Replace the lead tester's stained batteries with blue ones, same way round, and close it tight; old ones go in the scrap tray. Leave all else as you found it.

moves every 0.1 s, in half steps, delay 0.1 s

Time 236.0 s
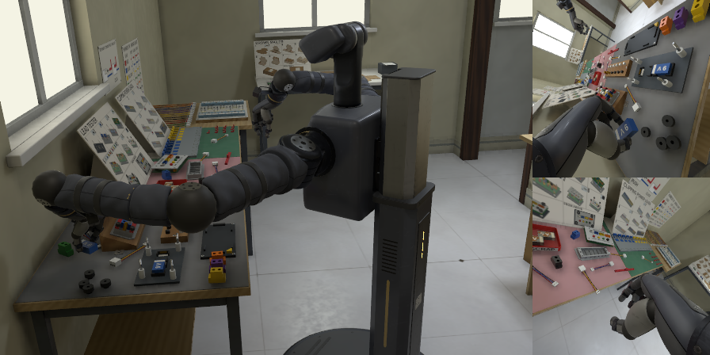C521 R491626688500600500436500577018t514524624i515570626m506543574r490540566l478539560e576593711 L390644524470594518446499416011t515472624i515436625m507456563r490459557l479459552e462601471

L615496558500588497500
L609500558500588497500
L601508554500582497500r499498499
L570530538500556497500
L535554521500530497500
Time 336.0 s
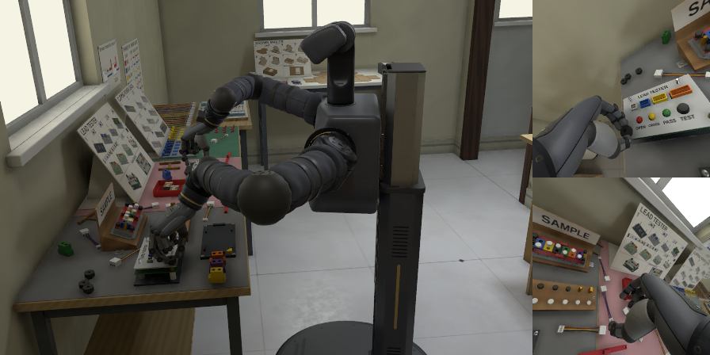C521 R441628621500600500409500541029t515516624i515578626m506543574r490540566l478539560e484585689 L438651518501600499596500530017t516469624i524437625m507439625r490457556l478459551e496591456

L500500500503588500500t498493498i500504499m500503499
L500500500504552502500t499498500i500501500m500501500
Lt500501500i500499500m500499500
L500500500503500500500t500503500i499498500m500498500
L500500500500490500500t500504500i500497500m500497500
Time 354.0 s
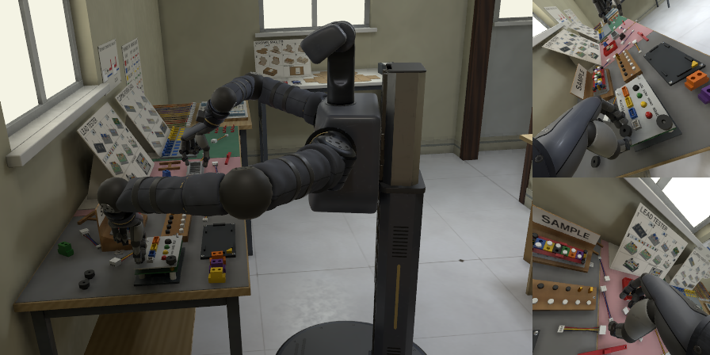C521 R441628621500600500409500541029t515516624i515578625m506543574r490540566l478539560e484585689 L418651521502600500527499404021t515471624i524435626m506436625r490460565l479461559e489590460

Lt501496499i499505499m500502499
L502500499t502492498i499507499m500504498r500499498l500499498
L502500499500512500500t502489497i499507498m499505498r500500497l501500497
L502500499500548500500l501499497e470516514
L500500500500584500500i499507498r500500497l501499498
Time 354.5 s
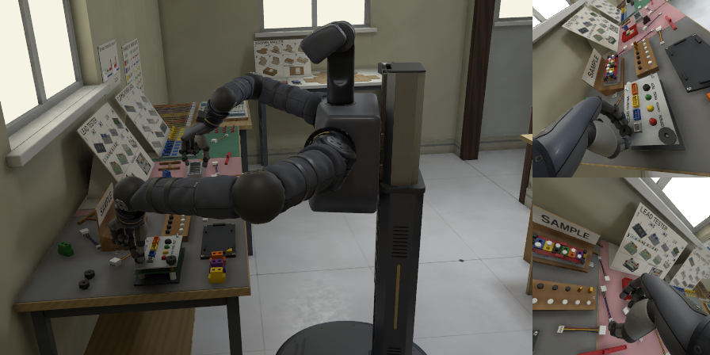C521 R441628621500600500409500541029t515516624i515578625m506543574r490540566l478539560e484585689 L418651521501600500543500410018t515470624i524437626m506437625r490459564l479461558e493591458

L500502500500602500500m500505498r500500497l500500498
L500500500500608500500l500500498
L502500499500610500500r499500497l500500498
L502500499500612500500e423492576
L502500499500612500500r500499497l500499498
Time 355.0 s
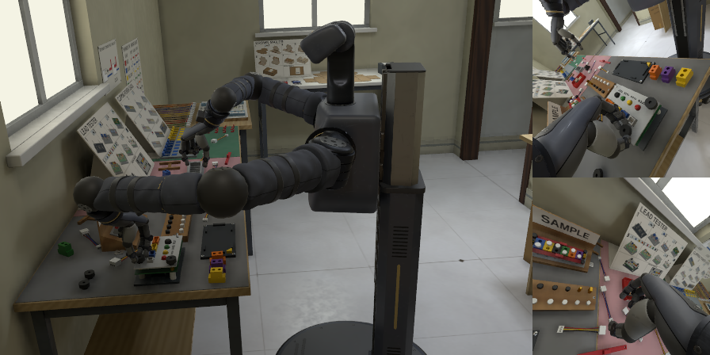C521 R441628621500600500409500541029t515516624i515578625m506543574r490540566l478539560e484585689 L418651521500600500464500407017t515469624i524437626m506437625r491460560l479460554e475593471

L502500499499610498500e443488575
L502500499499610498500
L503500497498610501500t501492498m500503499r500499499l500499499
L502500499498610501500t501494498i499506498m500502499l500499499e479474543
L502498499499610498500i499505498r499499499e488462536
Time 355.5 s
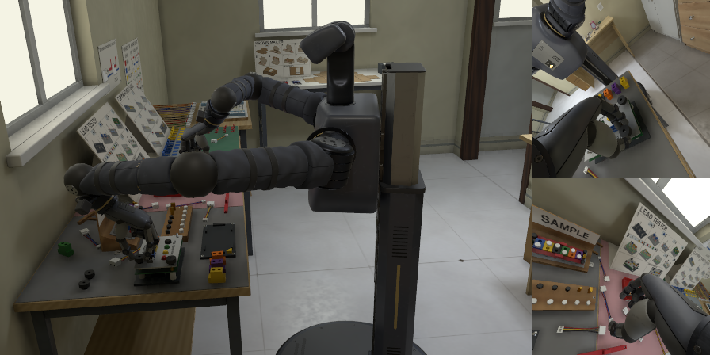C521 R441628621500600500409500541029t515516624i515578626m506543574r490540566l478539560e484585689 L418652521500600500401500485017t515470624i524437626m506438625r490459557l479459552e461590489

L500500497499610498500i499504499r499499499
L500500497500608500500t502491498i499504499
L500500500500608500500t501489497
L500500500500610500500t501488497i499505499m501503499r500499500e519474479
L500500500500610500500t500488497
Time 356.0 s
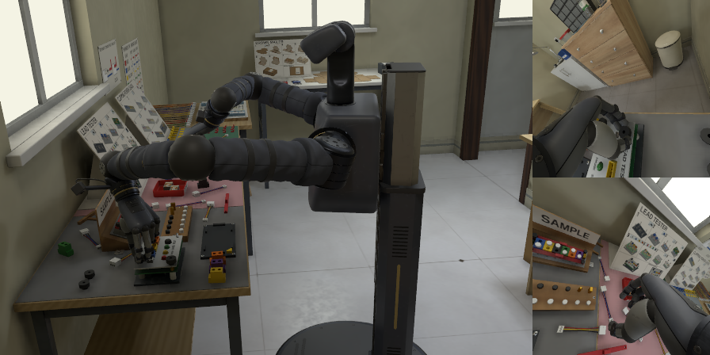C521 R441628621500600500409500541029t515516624i515578626m506543574r490540566l478539560e484585689 L418651521500600500446500584018t516471624i524439625m506438625r490458556l478458551e461583492

L502500499500610500500
L502500499500610500500m500503499
L502500499500608500500
L502500499500608500500
L502502499502610499500e574540414
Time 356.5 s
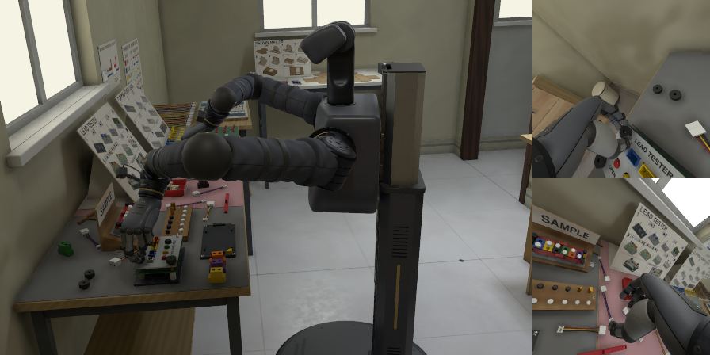C521 R441628621500600500409500541029t515516624i515578625m506543574r490540566l478539560e484585689 L418651521500600500546500589017t517470624i524439626m506438625r490457556l478458551e471579478

L502500499502610499500t498489497
L500500497501608502500
L500500497501602502500
L500500497503594500500
L499500496503570500500t498495499i500504499m500502499
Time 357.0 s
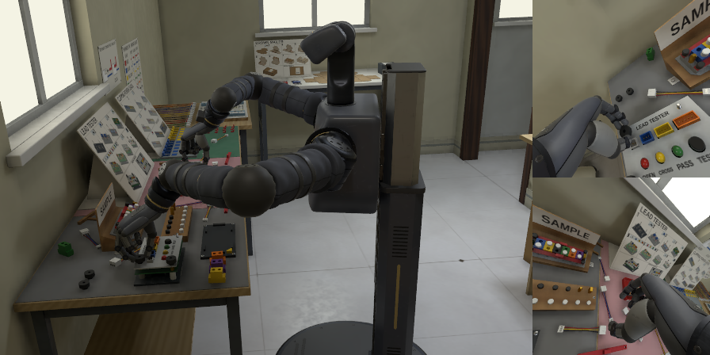C521 R441628621500600500409500541029t515516624i515578625m506543574r490540566l478539560e484585689 L418651521500600499600500508017t517469624i524438626m506437625r490457556l478458551e491590459

L497500497503532500500t501500500i500501500m500501500
Lt500502500i500499500m500499500
L500500497t500503500i499497500m500497500
L500500497t500504500i499496500m500496500
Lt500503500m500496500
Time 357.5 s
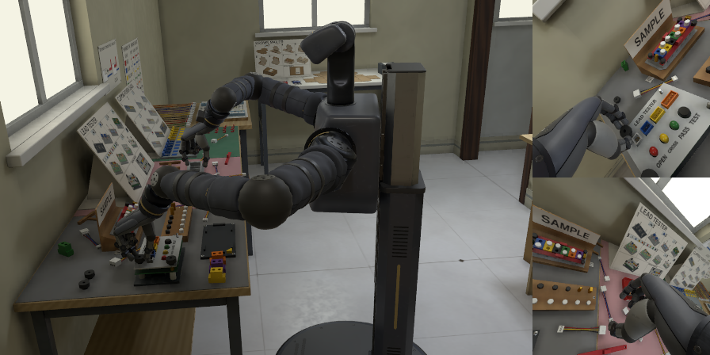C521 R441628621500600500409500541029t515516624i515578626m506543574r490540566l478539560e484585689 L418651521500600499597500476021t517472624i524436626m506436625r490457556l478458551e496593456

Lt500501500i500498500m500498500
L498500501500482500500i500497499m500499500r500501502l500501501
L501500502500446500500t499500500i500498499m500499500r500500504l501502505e471500516
L501498502500416500500r500501504l500501503
L498496501500400500500r500503504l501502504
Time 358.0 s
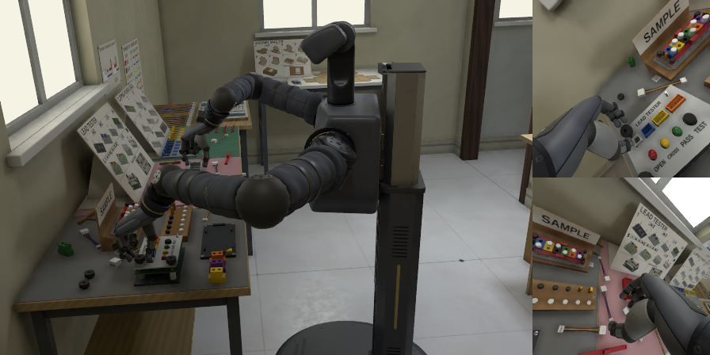C521 R441628621500600500409500541029t515516624i515578625m506543574r490540566l478539560e484585689 L418651520501600500599499487027t517474624i523432626m506433625r490458557l478459552e494593457

L498494501500392500500r500502504l501502503
L500498503498390501500r500501505
L500500503497390500500i500501500l500500502e417476578
L500500500499388498500
L500498500499388498500e440478575
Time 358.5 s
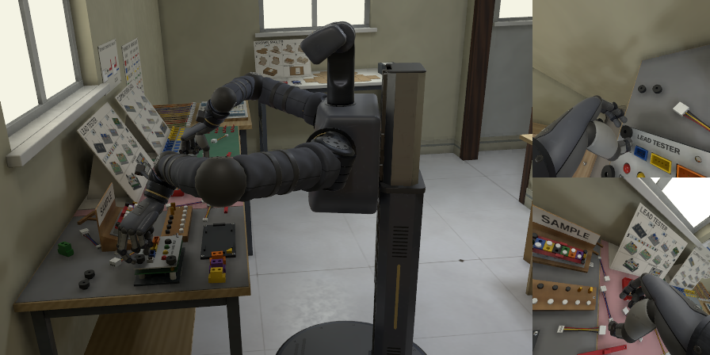C521 R441628621500600500409500541029t515516624i515578626m506543574r490540566l478539560e484585689 L418651521500600501567500574028t516474624i523431625m506432625r490460565l479462558e474587473

L501500502499390498500l500499501e451468573
L500498500499390498500e460470569
L500498500499388498500
L500498500500390500500
L500500500500390500500
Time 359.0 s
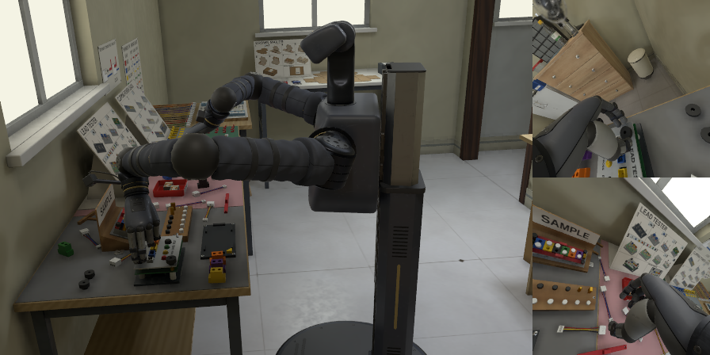C521 R441628621500600500409500541029t515516624i515578626m506543574r490540566l478539560e484584689 L418651521500600500459500591028t516474624i523432625m506432625r490460566l478461559e462582490

L500500500500390500500
L500500500500392500500
L502500499500392500500
L502500499500390500500
L500500497501390502500e528510452
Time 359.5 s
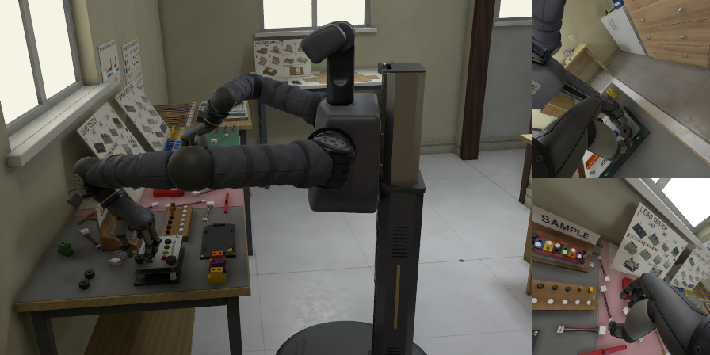C521 R441628621500600500409500541029t515516624i515578626m506543574r490540566l478539560e484585689 L418651521500600499401500511028t516474624i523432625m506432625r490460566l478461559e460589491

L500500497501390502500
L502498499501390502500
L500498500501392502500e560498428
L500500500501392502500
L502502499501390502500
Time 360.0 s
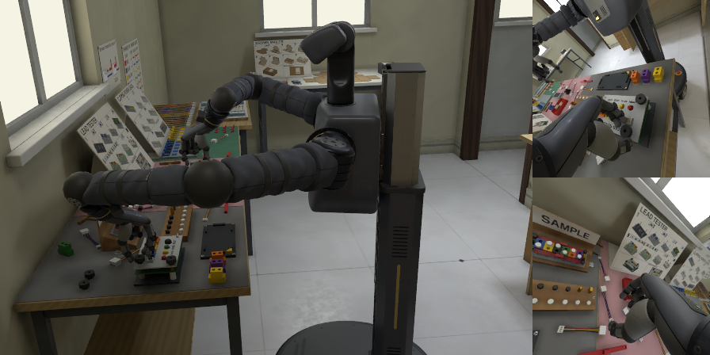C521 R441628621500600500409500541029t515516624i515578626m506543574r490540566l478539560e484585689 L418651521500600499440500420028t516474624i523432625m506432625r490460566l478461559e471591475

L503502500501390502500t499497500i500504500m500504500
L503502500501398502500t499496500i500505500
L503502500500406503500i500505500m500505500
L501502502500434503500t500496500i501500500m500505500
L501500502501472502500i500499500m500499500
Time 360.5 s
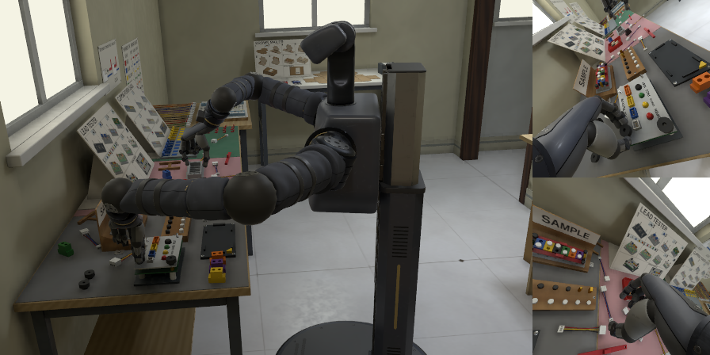C521 R441628621500600500409500541029t515516624i515578625m506543574r490540566l478539560e484585689 L418651520501600500526499403022t515471624i524435626m506435625r490460566l478461559e491592459

Lt500499499i500502499m500501499
L500502500498502501500t501495498i499505499m500503498r500500498l501500499
L500500500498528501500t501494498m500505498r500500497l501500497
L502500499500568500500t501495499m500503499
L500500500500596500500t500495499m500503499r500500497l501500497
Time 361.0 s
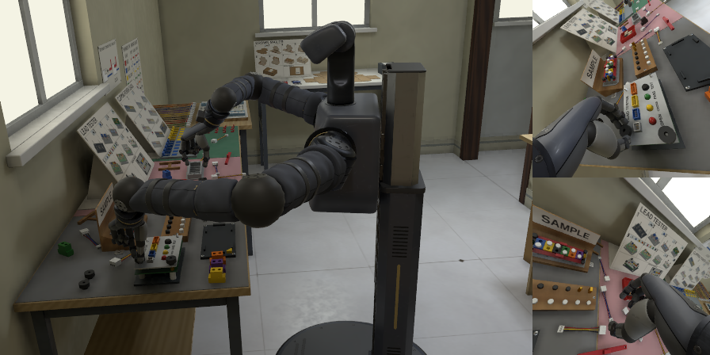C521 R441628621500600500409500541029t515516624i515578626m506543574r490540566l478539560e484585689 L418651521500600499538499408018t515469623i524436625m506436625r490460564l479461558e492592458

L500500500500606500500t500495499i499505499m500504499r500500497
L502500499500610500500t500493499m500505499l500500498
L502500499500610500500t500493498i499506498r500500497l500500498
L502500499499610498500m500505498l500500498e427490578
L502500499499610498500t500492498r500499497l500499498
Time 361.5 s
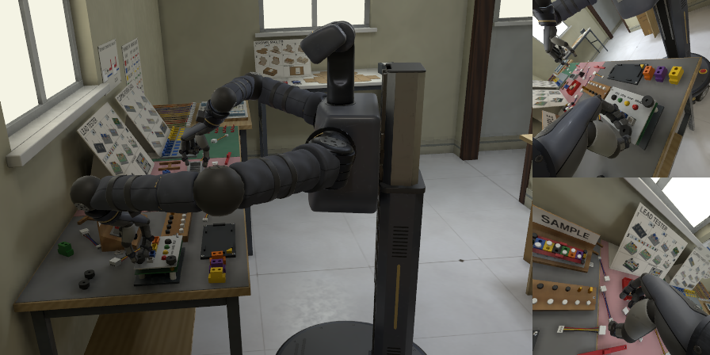C521 R441628621500600500409500541029t515516624i515578626m506543574r490540566l478539560e484585689 L418651521499600500454500411018t515469624i524437626m506436625r490460561l479460555e473592472

L502500499500612500500l500499498
L502500499500610500500
L502500499497610500500r500499499l500499499e472478551
L502500499497610500500e483462542
L500500500500610500500e491458530
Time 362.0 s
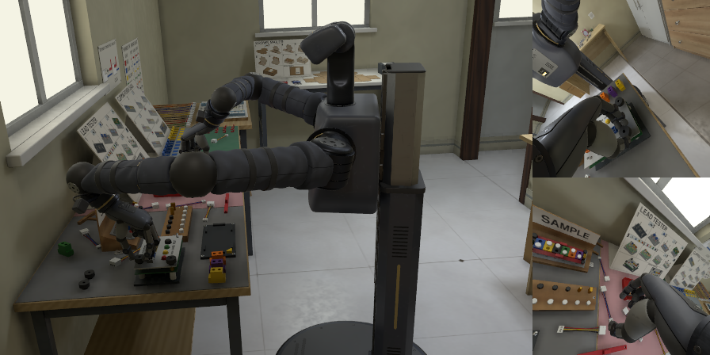C521 R441628621500600500409500541029t515516624i515578626m506543574r490540566l478539560e484585689 L418652521500600500400500506017t514470624i523438625m506437625r490459557l478459552e460589490

L501500502500610500500i500502500r499499499l500499499
L501500502499610498500t500490497
L502500499499610498500r500499499e516474485
L502502499500610500500
L502502499500608500500r500499500
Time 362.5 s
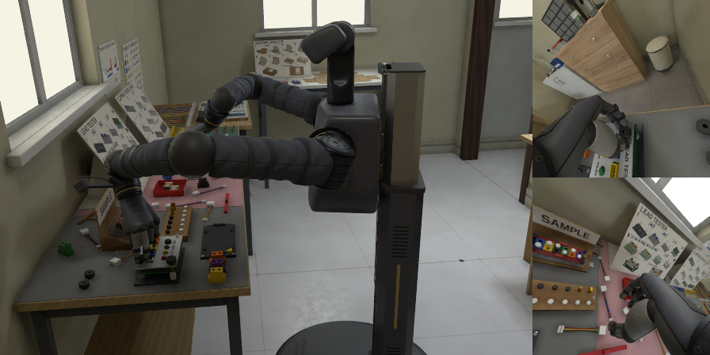C521 R441628621500600500409500541029t515516624i515578626m506543574r490540566l478539560e484585689 L418651521500600500455500590017t516470624i524439625m506437625r490458556l478458551e461580492

L502502499502608499500
L502502499502610499500
L502500496500610500500t499490497
L502502496501610502500e571530413
L503502497503610500500m500502499e582556407
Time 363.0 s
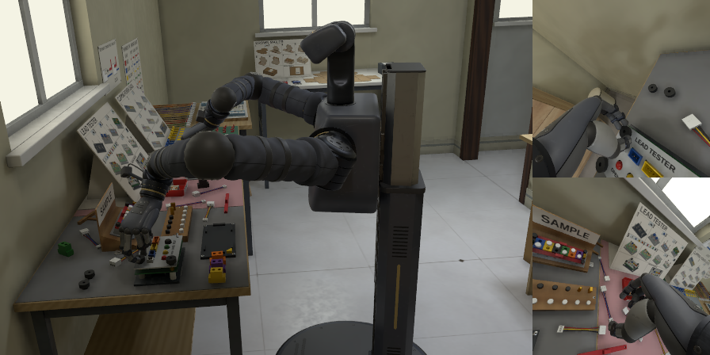C521 R441628621500600500409500541029t515516624i515578626m506543574r490540566l478539560e484585689 L418651521501600499555500584017t516470624i524439625m506438624r490457556l478458551e472579477

L502502496503610500500t498490497
L501502494503604500500t498489497i499504499m500504499
L500500497501596502500
L499502496501586502500t498492498m500504499
L499502496503552500500t499498499i500502499m500502499
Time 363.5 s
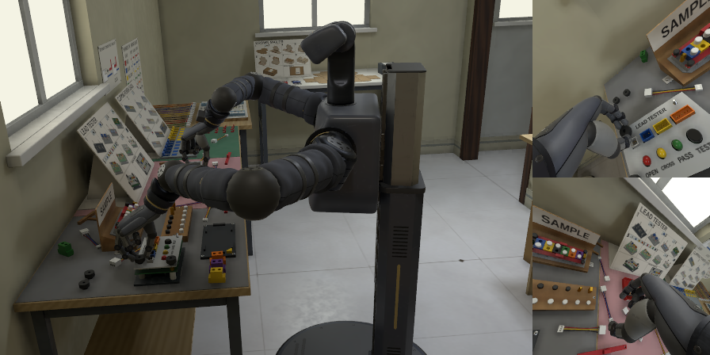C521 R441628621500600500409500541029t515516624i515578626m506543574r490540566l478539560e484585689 L419651521501600499600499499016t516468624i524438625m507437625r490457556l478458551e493591458

Lt500501500i500499500m500499500
Lt500502500i500498500m500498500
Lt499503500i500497500m500497500
L499500498t499503500i500497500m500497500
hold
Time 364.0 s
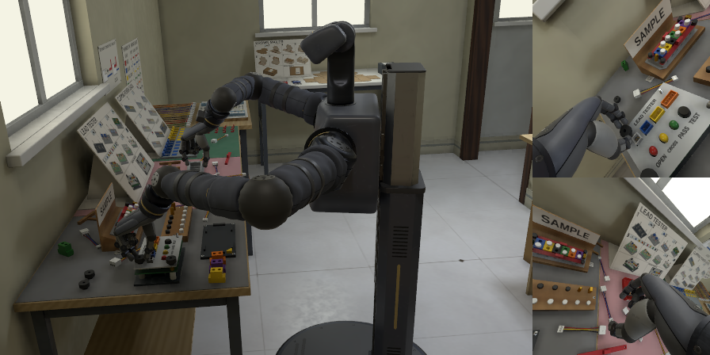C521 R441628621500600500409500541029t515516624i515578626m506543574r490540566l478539560e484585689 L419652521500600499597500476021t517471624i524435625m507435625r490457556l478458551e496593456

Li500497500r500501502l500501501
Lt499501500i500498500m500499500r500503503l501503503
Lr500501505l501502506
Lt499501500r500501503l501501503
Lr500500502l500500502
